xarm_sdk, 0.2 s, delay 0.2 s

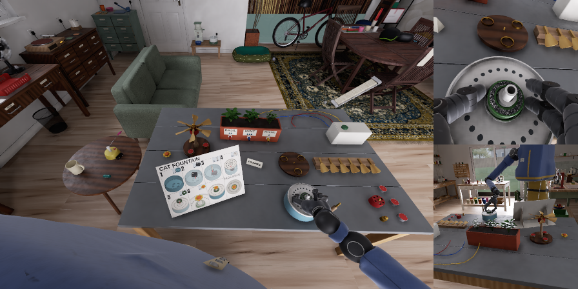R 680 -158 882, 70 16 -69, 38 -91 17, 60, tips 0 -42 177, 15 40 178, -15 41 178. Base. Camera 122 33 1714, 56 35 -75, 52 -86 -1
arm.set_servo_cartesian([679.6, -157.6, 882.1, 166.6, -44.4, 31.9])
arm.set_gripper_position(334)
arm.move_thumb(0.0, -41.9, 177.0)
arm.move_index(15.2, 39.9, 177.9)
arm.move_middle(-15.2, 40.9, 178.3)
base.move(0.0, 0.0, 0.0)

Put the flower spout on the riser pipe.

arm.set_servo_cartesian([684.5, -157.6, 931.2, 166.6, -44.4, 31.9])
arm.set_gripper_position(335)
arm.move_thumb(0.0, -42.3, 177.1)
arm.move_index(15.2, 40.2, 178.0)
arm.move_middle(-15.2, 40.7, 178.3)
